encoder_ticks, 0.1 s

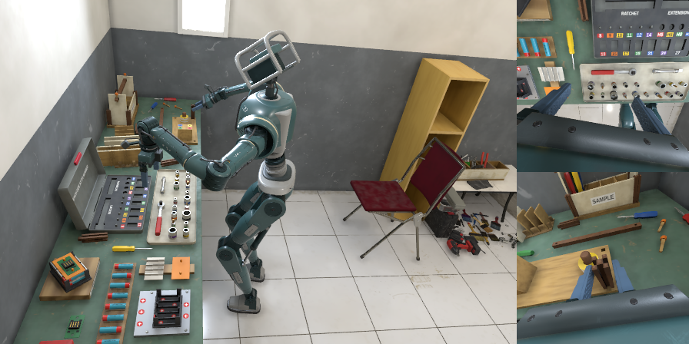R joints 39 79 -68 61 -5 33 -98, 516 -591 89, 83 26 -50, 30 -95 0, 34. L joints 88 76 -71 100 93 -107 25, 415 421 273, 0 0 -100, 1 -100 0, 110. Torso joints 416. Base. Camera -45 1578 1143, 4 -83 -56, -99 -12 11
2493,2945,1276,2742,1988,2429,932,34,3047,2908,1240,3188,3104,836,2337,110,416,0,0,2048

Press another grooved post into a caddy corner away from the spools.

2490,2963,1277,2762,1991,2426,936,34,3047,2909,1240,3189,3104,836,2337,110,416,0,0,2048
